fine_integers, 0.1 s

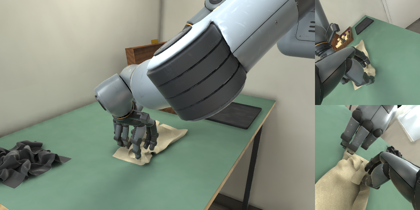R 517 108 806, 0 -6 -100, 10 99 -6, 20, tips 17 29 123, 25 65 124, 6 66 125, -13 40 66. L 423 168 835, -2 -3 -100, -2 100 -3, 40, tips 17 -19 124, 26 -75 124, 6 -75 124, -13 -40 67. Base. Camera 42 745 1224, 48 -81 -34, -85 -52 4
51689,10770,80613,1543,31310,-872,2044,1697,2859,12346,2519,6539,12421,560,6567,12455,-1312,4030,6629,42347,16814,83472,236,-31247,409,4005,1689,-1855,12358,2612,-7526,12440,560,-7493,12430,-1311,-4024,6654,0,0,0

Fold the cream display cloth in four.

51697,10973,81825,1542,31304,-872,4145,1695,1628,12347,2623,7723,12421,560,7751,12455,-1349,4027,6641,42345,16816,83476,237,-31248,409,4000,1679,-1868,12358,2614,-7568,12452,560,-7486,12434,-1332,-4022,6666,-3,0,0
